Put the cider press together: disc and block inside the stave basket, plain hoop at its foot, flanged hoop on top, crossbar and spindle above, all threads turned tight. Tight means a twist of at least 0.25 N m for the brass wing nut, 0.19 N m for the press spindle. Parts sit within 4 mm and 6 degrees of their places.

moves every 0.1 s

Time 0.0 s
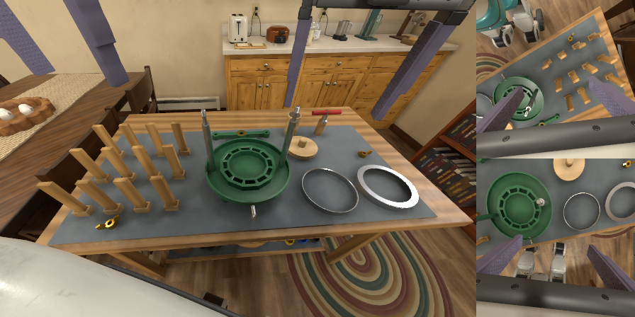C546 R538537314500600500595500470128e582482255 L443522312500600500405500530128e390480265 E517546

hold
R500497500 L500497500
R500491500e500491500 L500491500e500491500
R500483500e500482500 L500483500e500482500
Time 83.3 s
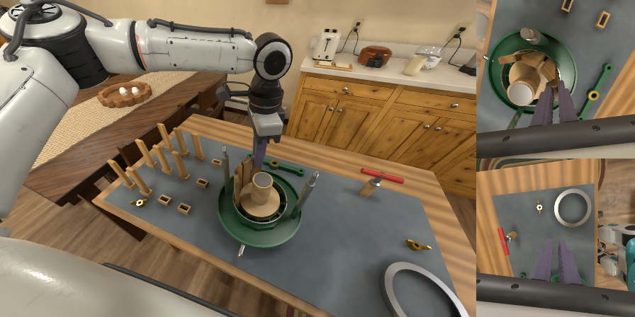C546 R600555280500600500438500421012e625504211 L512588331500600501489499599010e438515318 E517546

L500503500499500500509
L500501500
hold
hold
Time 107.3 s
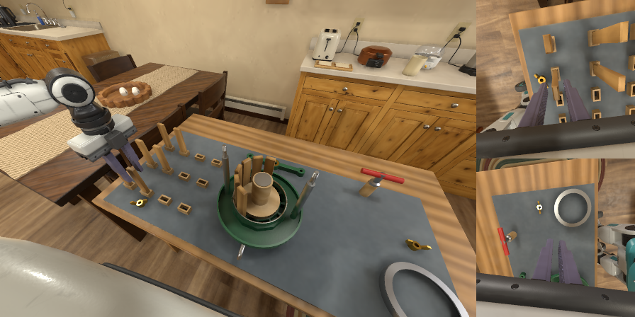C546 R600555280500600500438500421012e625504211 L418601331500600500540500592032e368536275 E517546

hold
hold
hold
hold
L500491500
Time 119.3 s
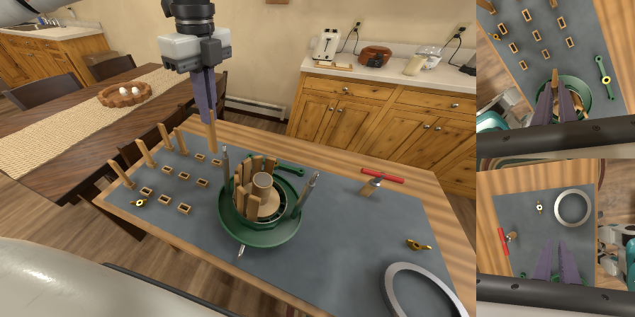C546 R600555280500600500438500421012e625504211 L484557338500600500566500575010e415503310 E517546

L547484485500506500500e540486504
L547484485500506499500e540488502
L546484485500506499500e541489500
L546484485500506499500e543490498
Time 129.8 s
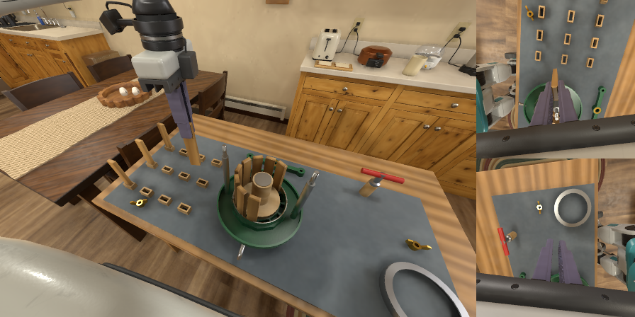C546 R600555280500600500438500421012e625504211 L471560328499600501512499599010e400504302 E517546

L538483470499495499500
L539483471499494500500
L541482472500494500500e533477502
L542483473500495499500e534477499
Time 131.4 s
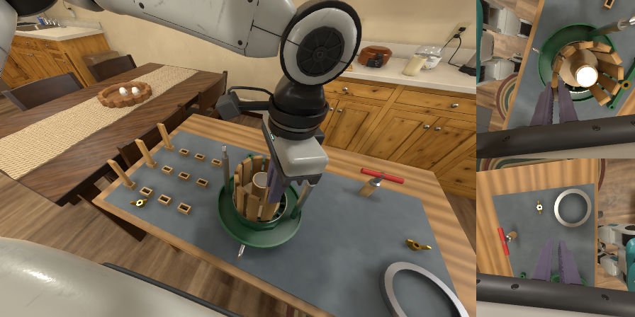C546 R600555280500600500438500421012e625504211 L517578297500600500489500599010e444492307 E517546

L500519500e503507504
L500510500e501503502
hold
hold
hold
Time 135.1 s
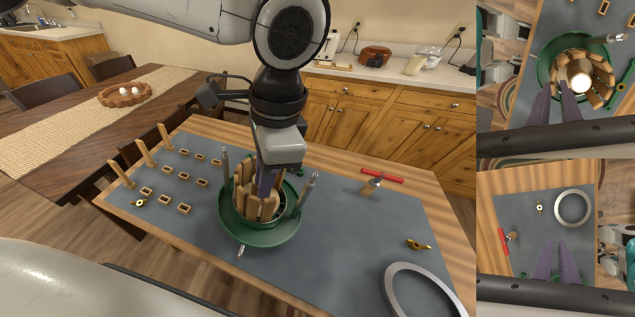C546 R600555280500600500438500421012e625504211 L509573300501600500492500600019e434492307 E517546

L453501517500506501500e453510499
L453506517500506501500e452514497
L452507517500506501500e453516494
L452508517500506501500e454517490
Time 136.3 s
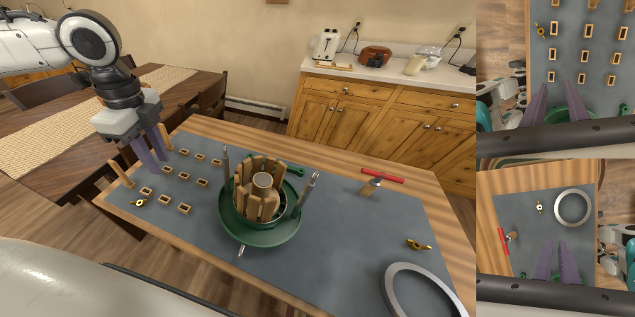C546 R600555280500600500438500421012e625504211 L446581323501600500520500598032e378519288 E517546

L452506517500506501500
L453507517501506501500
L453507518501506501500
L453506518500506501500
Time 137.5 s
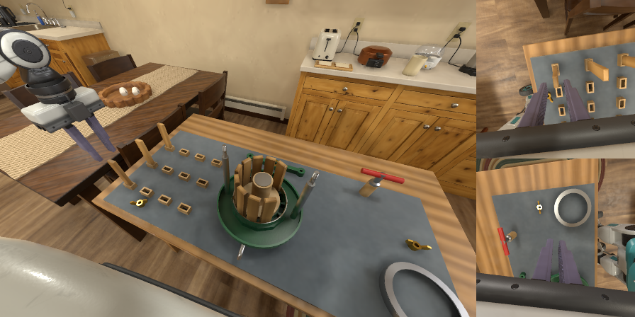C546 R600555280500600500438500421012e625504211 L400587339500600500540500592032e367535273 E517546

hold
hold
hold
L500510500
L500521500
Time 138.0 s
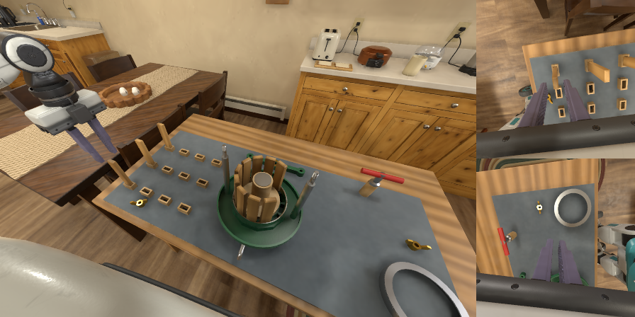C546 R600555280500600500438500421012e625504211 L400590339500600500539500592032e367535273 E517546

L500526500
L500526500
L501521500
L500515500
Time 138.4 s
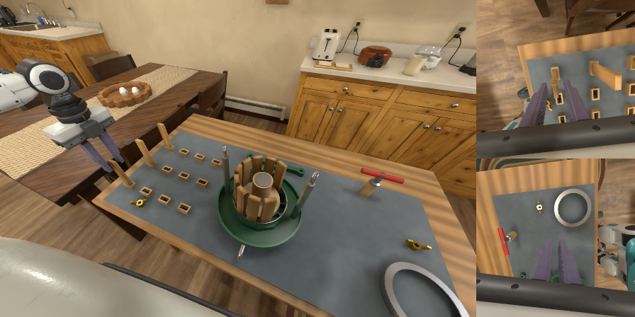C546 R600555280500600500438500421012e625504211 L400600339500600499540500592032e367536272 E517546

L500508500
L500503500
hold
L500500500500501500468
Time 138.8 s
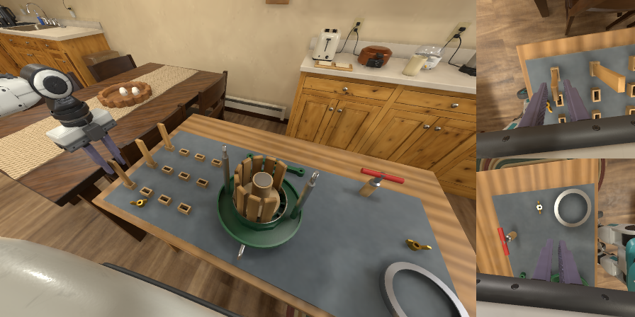C546 R600555280500600500438500421012e625504211 L400602339500600500540500592032e367537272 E517546

hold
hold
hold
hold
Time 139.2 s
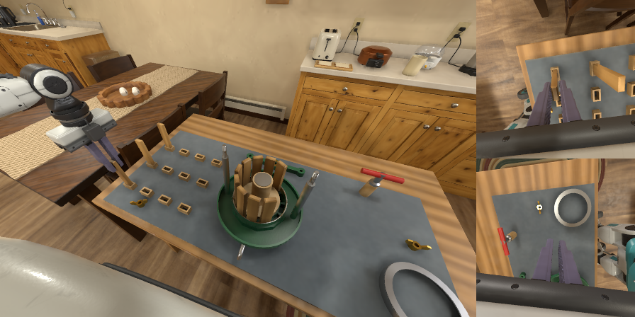C546 R600555280500600500438500421012e625504211 L400602339500600500540500592011e367537272 E517546

hold
hold
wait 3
L500491500
L500481500500499500500
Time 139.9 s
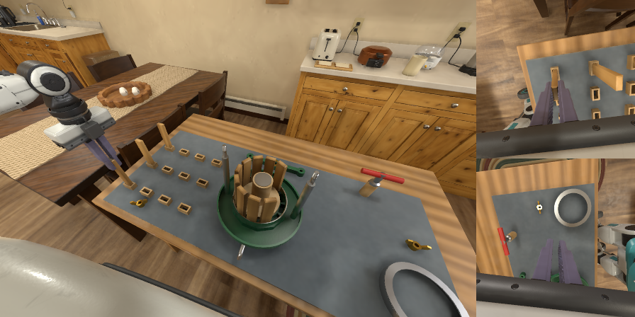C546 R600555280500600500438500421012e625504211 L400599339500600500540500592010e367536272 E517546

L502472500500495500500
L507466500500491500500
L517465501500487500500
L528466502500483500500e509481516
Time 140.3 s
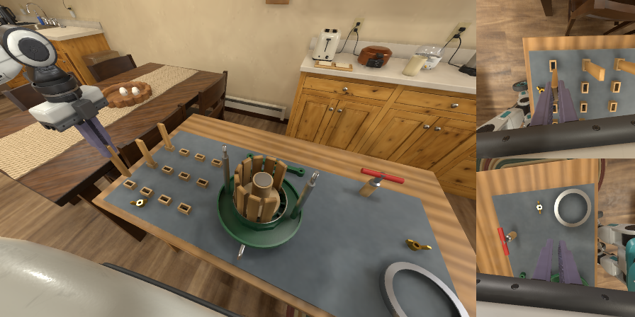C546 R600555280500600500438500421012e625504211 L406585340500600500525500597010e368534275 E517546

L536472502500482500500e511475518
L541478502500482500500e514476521
L543483501499482500500
L545486502499482499500
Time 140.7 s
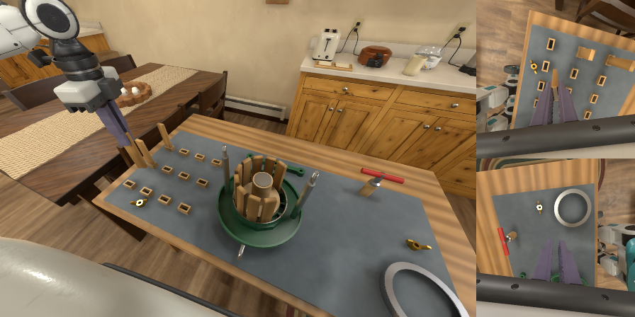C546 R600555280500600500438500421012e625504211 L424575340499600500497500600010e374523284 E517546

L545486503500482499500
L545486502500482499500
L545486502500482499500e524476519
L545487502500482500500
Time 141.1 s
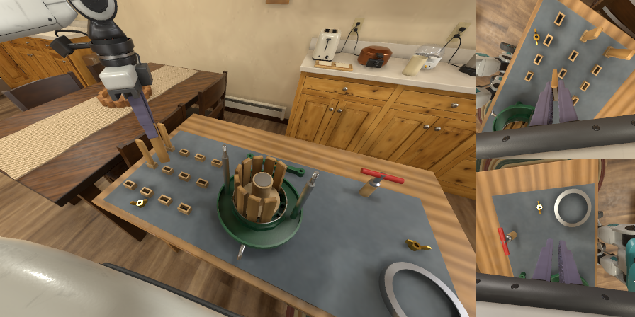C546 R600555280500600500438500421012e625504211 L444569341500600500470500595010e384514293 E517546

L545486501500481500500
L545487500500482499500
L544487499501482499500e531480513
L544486498501482499500e533479511
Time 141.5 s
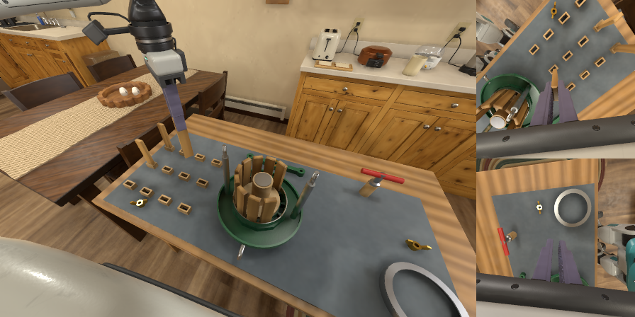C546 R600555280500600500438500421012e625504211 L461564341500600500448500585010e398504301 E517546

L545485496500482500500e534481510
L545486495500482499500e536482509
L544486494500482499500
L543486492500482500500
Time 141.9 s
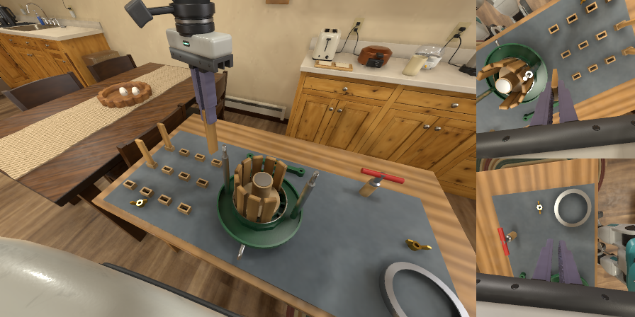C546 R600555280500600500438500421012e625504211 L483557338500600500424500565010e414496305 E517546

L543486490500482500500
L544486489500482499500e537485499
L543486487500482499500e536485496
L542486485500482500500e536487495
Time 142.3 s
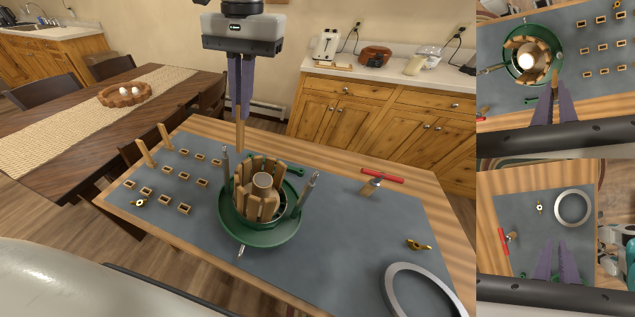C546 R600555280500600500438500421012e625504211 L503551333500600500409500541010e431490305 E517546

L541487482500482500500e536488493
L540487480500482499500e534489490
L539488478501482499500e533490488
L538491476500482499500e532492488
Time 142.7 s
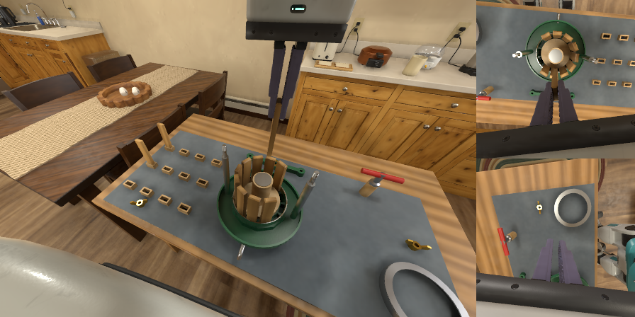C546 R600555280500600500438500421012e625504211 L520545323500600500401500515010e447484300 E517546

L535503477500482500500e529496490
L530517480500483500500e524500493
L519533488500486499500e513504500
L508544495500490499500e503508507
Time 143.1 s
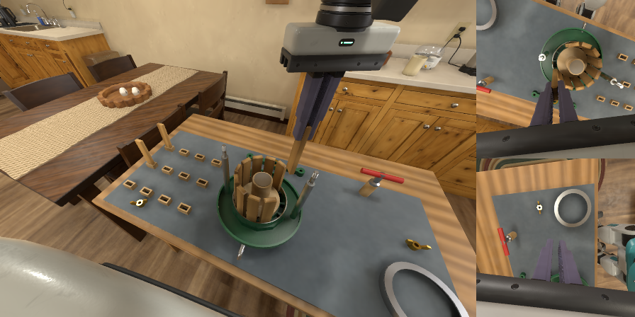C546 R600555280500600500438500421012e625504211 L531555316500600500400500491010e458484298 E517546

L501549499e500512511
L500548500e501513511
L500543500e502512509
L500536500e503511508
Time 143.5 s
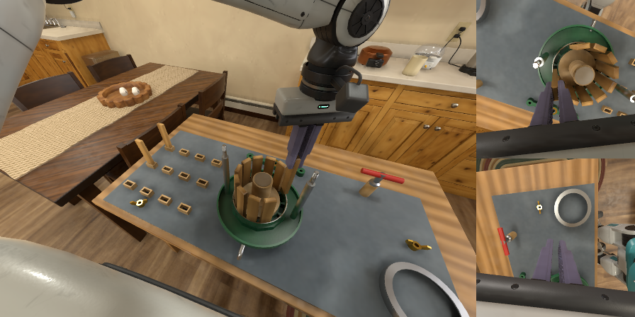C546 R600555280500600500438500421012e625504211 L531575316500600500401500489010e459489302 E517546

L499527500e503509506
L500519500
L500510500
hold
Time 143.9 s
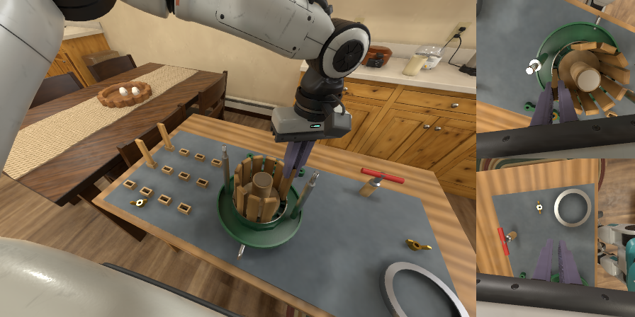C546 R600555280500600500438500421012e625504211 L531582316500600500401500489010e460493304 E517546

hold
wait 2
L500500501500499500500
L500502501
L501504500
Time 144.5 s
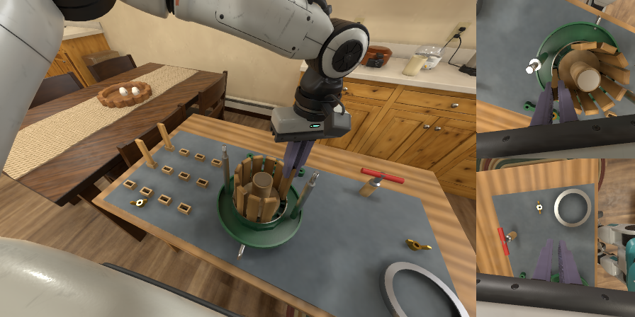C546 R600555280500600500438500421012e625504211 L531583316500600500401500488010e460493304 E517546

L501505500
L500505500
L500505500
L500505500
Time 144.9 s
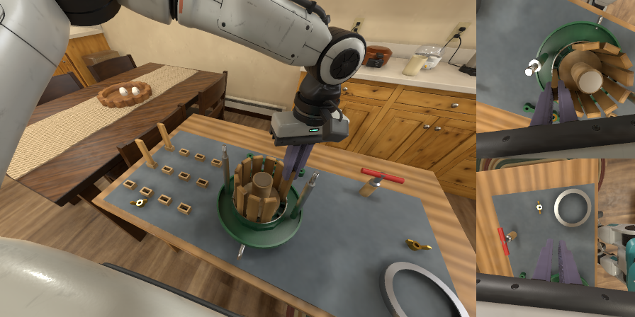C546 R600555280500600500438500421012e625504211 L531585316500600500401500488010e461494305 E517546

L500505500
L500506500
L500505501
L500505501
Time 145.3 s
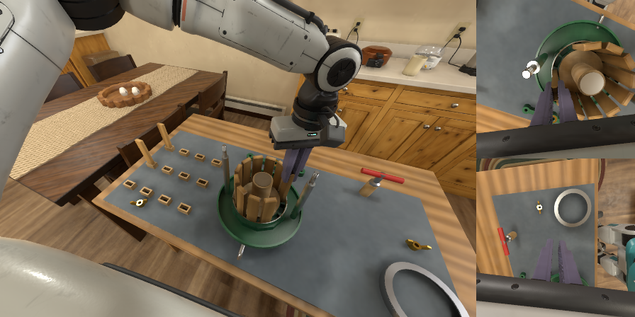C546 R600555280500600500438500421012e625504211 L531587316500600500401500488010e461495305 E517546

L500505500
L500505500500499500510
L500503500500500500509
hold
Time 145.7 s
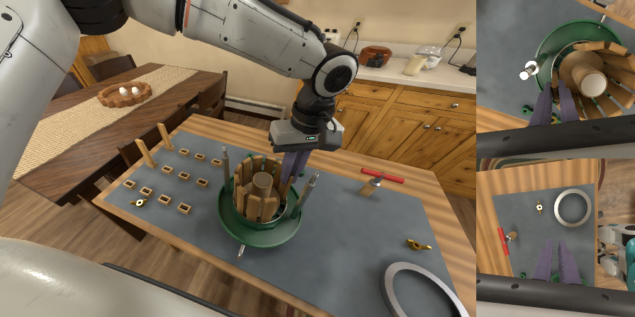C546 R600555280500600500438500421012e625504211 L531589316500600500401500488020e462496306 E517546

hold
hold
hold
hold
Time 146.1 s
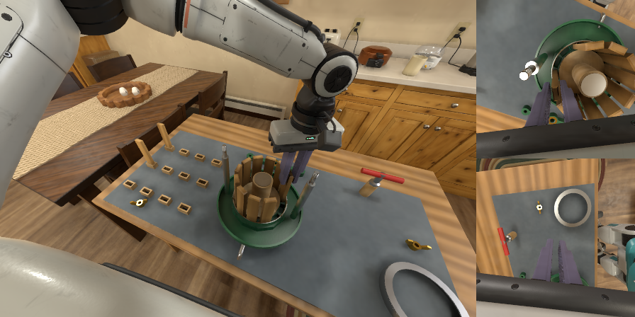C546 R600555280500600500438500421012e625504211 L531589316500600500401500488019e461496306 E517546

hold
hold
hold
L500491500
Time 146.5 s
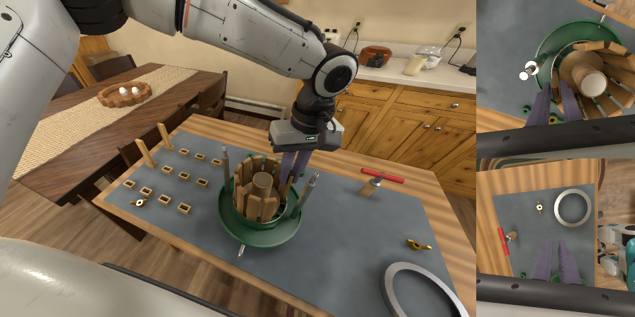C546 R600555280500600500438500421012e625504211 L531589316500600500401500488019e461496306 E517546

L500481500e498490494
L500471500500502500500
L497467502500505500500
L487471508500510500500
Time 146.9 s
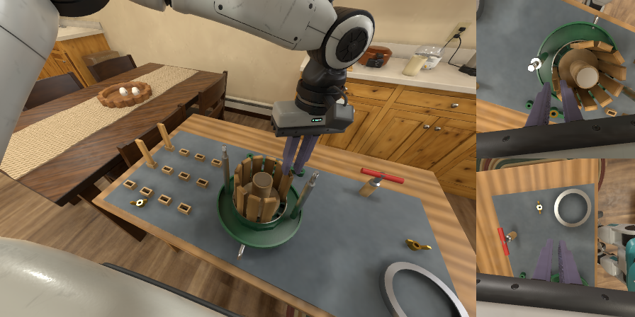C546 R600555280500600500438500421012e625504211 L531578317500600500400500492019e459491304 E517546

L477480516500515500500
L470492520500518500500e472501507
L467501522500519501500e471504508
L466504522500519501500e470507508
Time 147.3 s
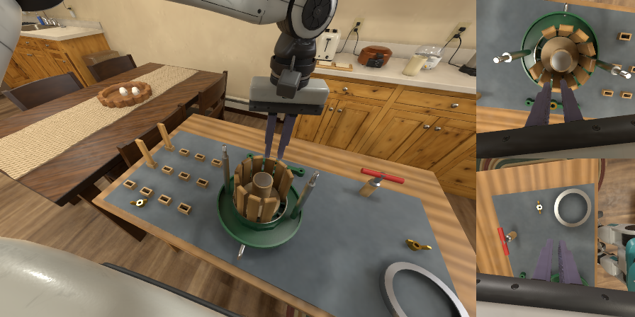C546 R600555280500600500438500421012e625504211 L519573325500600500402500518019e447492306 E517546

L465506521500518500500e469508507
L464506520500518500500
L464505518500518501500
L464505518500518501500
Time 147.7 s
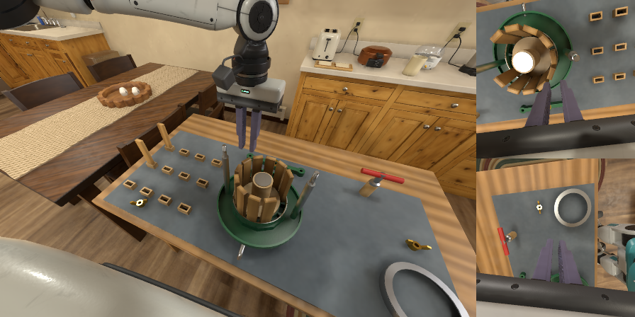C546 R600555280500600500438500421012e625504211 L505575333501600500409501541019e433496309 E517546

L463505518500518500513
L463505517501519500500e470508498
L462505515501519501500e472507496
L462504515500518501500e472509496
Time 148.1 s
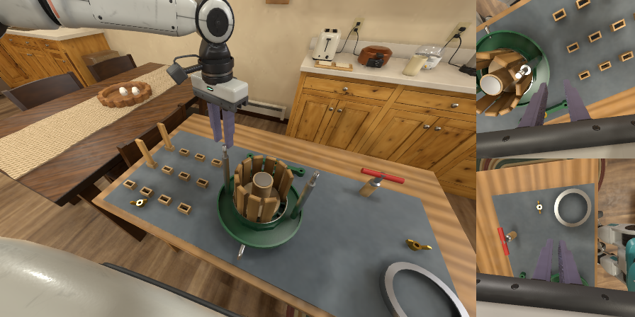C546 R600555280500600500438500421012e625504211 L487577341501600501427500568032e419500309 E517546

L462505515500518501500e473511496
L462506514500518500500e473512495
L462506513500519500500e474512494
L461505513500519501500e476511493
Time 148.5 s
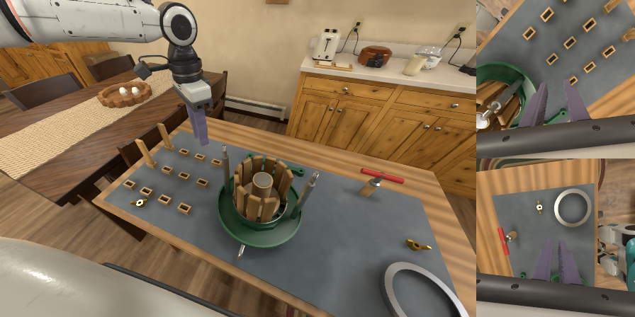C546 R600555280500600500438500421012e625504211 L470580347501600500449501586032e406506307 E517546

L461505513501518501500e477512492
L461505512500518501500e478511491
L461505511500518500500e480511491
L461505511500518500500e480511490
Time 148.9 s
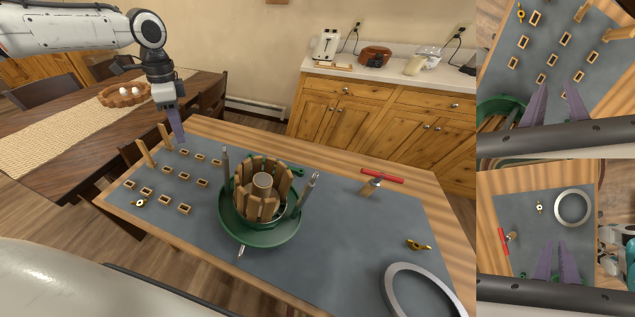C546 R600555280500600500438500421012e625504211 L452582353501600500474500597032e396511303 E517546

L461504511500519501500e482511490
L461504511501519501500e484509490
L461505511501518500500
L461505511500518500500
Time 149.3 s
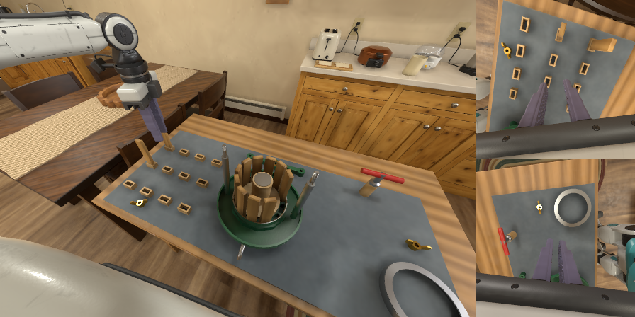C546 R600555280500600500438500421012e625504211 L435584358501600500502500600032e388516298 E517546

L461505511500519501500
L462505511500518501500
L463505509500517501500
L468504508501515500500e494503495
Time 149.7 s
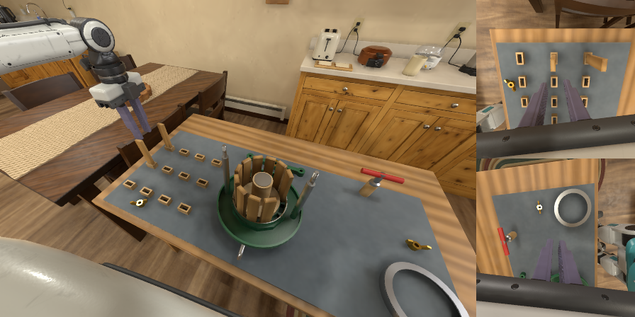C546 R600555280500600500438500421012e625504211 L418586362500600499529500596032e384520296 E517546

L475503507501512500500
L487501504
L496501501500502501500
hold
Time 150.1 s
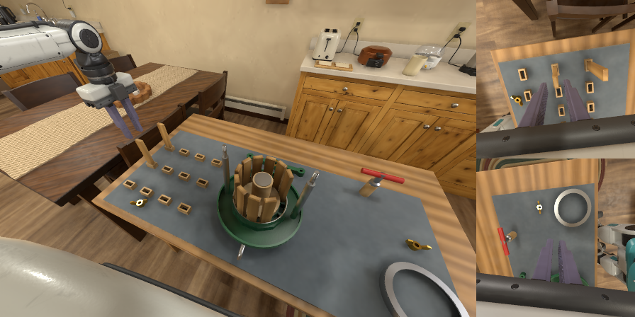C546 R600555280500600500438500421012e625504211 L411587364500600500540500592032e383520294 E517546

hold
L501510500
L501520500
L500526500
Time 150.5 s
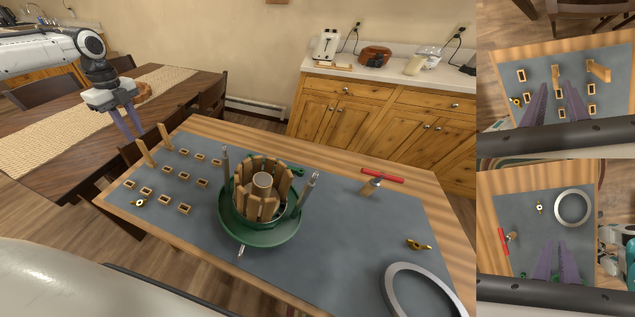C546 R600555280500600500438500421012e625504211 L411591364500600500540500592032e383522295 E517546

L500526500
L500522500
L500516500
L500508500
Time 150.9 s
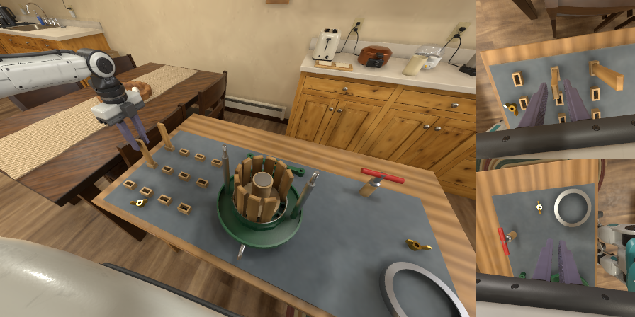C546 R600555280500600500438500421012e625504211 L411601364500600500540500592032e383525295 E517546

hold
hold
L500499500500500500468
L500500500
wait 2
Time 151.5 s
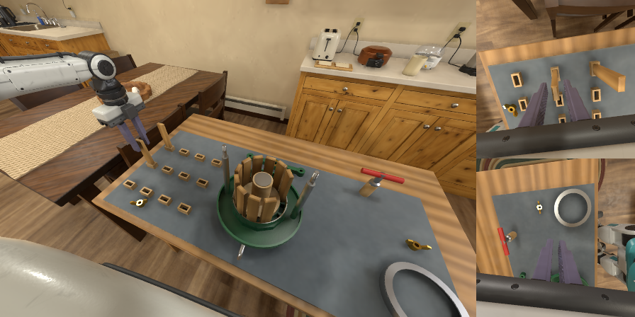C546 R600555280500600500438500421012e625504211 L411602364500600500540500592030e383525295 E517546

hold
hold
hold
hold
L500491500
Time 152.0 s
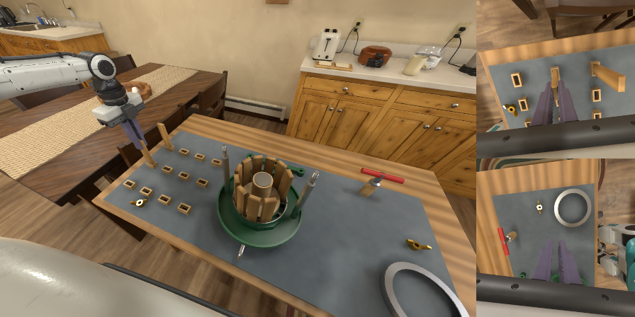C546 R600555280500600500438500421012e625504211 L411601364500600500540500592010e383525295 E517546

L500481500500501500500
L502472499500505500500
L506466496500509500500
L514465490500513500500
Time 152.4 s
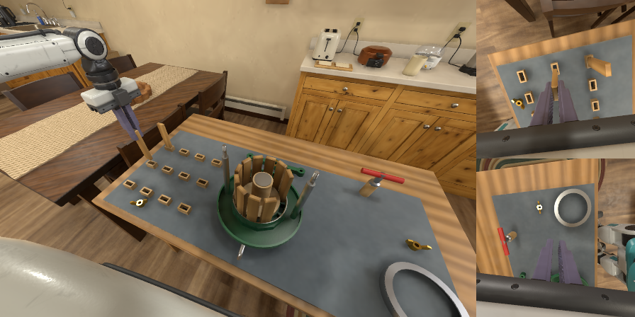C546 R600555280500600500438500421012e625504211 L413588363500600500549500587010e382522294 E517546

L521467485500517500500
L527472480499518500500
L532478477499518500500
L534483476500518500500
